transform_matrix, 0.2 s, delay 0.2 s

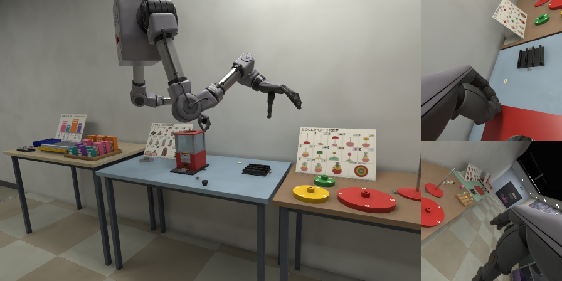R 480 -354 434, 5 -39 -92, 70 -64 31, 96, tips 15 -12 123, 26 105 124, 5 106 125, -16 106 122, -40 102 103. L 443 430 268, 1 0 -100, -99 17 -1, 3, tips 21 -40 122, 21 -53 123, 5 -63 125, -12 -43 55, -28 -40 51. Base. Camera -171 -1156 524, 38 91 -20, 92 -39 -4
right matrix: 0.711 0.702 0.047 0.480 0.661 -0.644 -0.386 -0.354 -0.241 0.305 -0.921 0.434; gripper: 0.096; thumb: 0.015 -0.012 0.123; index: 0.026 0.105 0.124; middle: 0.005 0.106 0.125; ring: -0.016 0.106 0.122; little: -0.040 0.102 0.103
left matrix: -0.169 -0.986 0.008 0.443 -0.986 0.169 -0.001 0.430 0.000 -0.009 -1.000 0.268; gripper: 0.003; thumb: 0.021 -0.040 0.122; index: 0.021 -0.053 0.123; middle: 0.005 -0.063 0.125; ring: -0.012 -0.043 0.055; little: -0.028 -0.040 0.051
base: 0.000 0.000 0.000

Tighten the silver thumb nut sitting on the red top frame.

right matrix: 0.711 0.702 0.047 0.480 0.661 -0.644 -0.385 -0.354 -0.240 0.305 -0.922 0.434
left matrix: -0.167 -0.986 0.006 0.443 -0.986 0.167 -0.001 0.431 0.000 -0.006 -1.000 0.268; gripper: 0.000; thumb: 0.018 -0.058 0.114; index: 0.020 -0.047 0.120; middle: 0.005 -0.049 0.119; ring: -0.012 -0.042 0.056; little: -0.027 -0.040 0.051
